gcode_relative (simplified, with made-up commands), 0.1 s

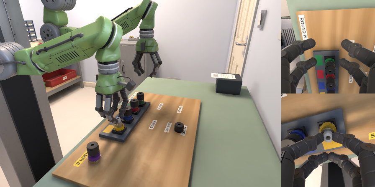R 466 -71 78, 0 0 -100, -23 -97 0, 10, tips 18 -13 146, 18 14 146, -18 6 143, -18 -6 144. L 483 216 142, 0 0 -100, 100 -7 0, 41, tips 19 28 146, 18 -29 147, -18 -28 147, -18 28 147. Base. Camera 729 -501 374, -33 85 -40, 94 35 -2

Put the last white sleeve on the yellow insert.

T1 G91 G1 X0.0 Y0.0 Z0.0 A0.0 B0.0 C0.5 S0.0
T1 M100 (thumb) 0.0 -4.8 1.9
T1 M100 (index) 0.0 6.0 2.5
T1 M100 (middle) 0.0 2.0 1.0
T1 M100 (ring) 0.0 -2.7 1.1
T2 G91 G1 X0.0 Y0.0 Z0.0 A0.0 B0.0 C0.0 S41.1
